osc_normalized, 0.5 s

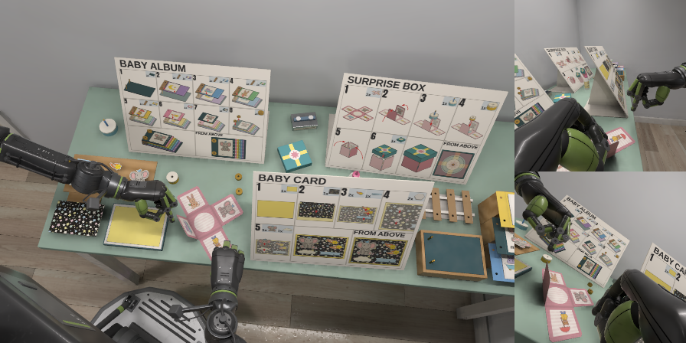R 384 -155 94, 41 30 -86, 77 39 50, 0, tips 22 44 80, 17 48 125, 6 44 75, -10 40 66, -22 38 59. L 380 7 118, -18 -64 -75, -78 55 -29, 0, tips 26 -47 83, 17 -53 126, 6 -44 76, -10 -40 72, -23 -38 65. Base. Camera 220 -366 1147, 35 22 -91, 54 -84 0

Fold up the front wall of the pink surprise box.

[0.000, 0.000, 0.000, 0.000, 0.000, 0.000, 1.00, 0.000, 0.000, 0.000, 0.000, 0.000, 0.000, 0.000, 0.000, 0.000, 0.000, 0.000, 0.000, 0.000, 0.000, 0.000, 0.082, -0.023, -0.002, 0.048, -0.072, 0.028, 1.00, -0.014, 0.010, -0.004, 0.004, 0.023, -0.006, -0.002, 0.003, -0.009, -0.001, -0.001, -0.027, 0.004, -0.004, -0.026, 0.000, 0.000, 0.000]
